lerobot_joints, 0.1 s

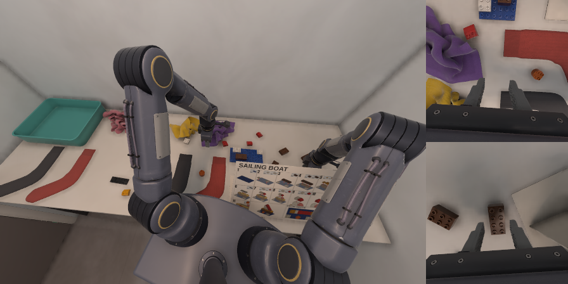R joints -1 56 -28 90 7 32 76, 500 -321 50, 0 0 -100, -99 10 0, 46. L joints -9 38 -11 109 -24 36 -58, 443 199 142, 0 0 -100, -98 -21 0, 44. Torso joints 587. Base. Head 20 57. Camera 40 24 808, 51 19 -84, 35 -94 0
{"right_j1.pos": -1.1, "right_j2.pos": 56.1, "right_j3.pos": -28.4, "right_j4.pos": 89.7, "right_j5.pos": 6.7, "right_j6.pos": 32.3, "right_j7.pos": 75.7, "right_grip.pos": 42, "left_j1.pos": -9.2, "left_j2.pos": 38.4, "left_j3.pos": -10.8, "left_j4.pos": 108.7, "left_j5.pos": -23.5, "left_j6.pos": 35.8, "left_j7.pos": -57.8, "left_grip.pos": 40, "t1.pos": 587.1, "forward.pos": 0.0, "left.pos": 0.0, "turn_left.pos": 0.0, "pan.pos": 20.2, "tilt.pos": 56.9}

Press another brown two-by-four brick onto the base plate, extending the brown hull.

{"right_j1.pos": -0.5, "right_j2.pos": 57.2, "right_j3.pos": -28.0, "right_j4.pos": 89.4, "right_j5.pos": 7.0, "right_j6.pos": 31.4, "right_j7.pos": 75.5, "right_grip.pos": 42, "left_j1.pos": -9.2, "left_j2.pos": 38.4, "left_j3.pos": -10.8, "left_j4.pos": 108.6, "left_j5.pos": -23.5, "left_j6.pos": 35.8, "left_j7.pos": -57.8, "left_grip.pos": 40, "t1.pos": 587.0, "forward.pos": 0.1, "left.pos": -0.2, "turn_left.pos": 0.0, "pan.pos": 20.1, "tilt.pos": 56.9}
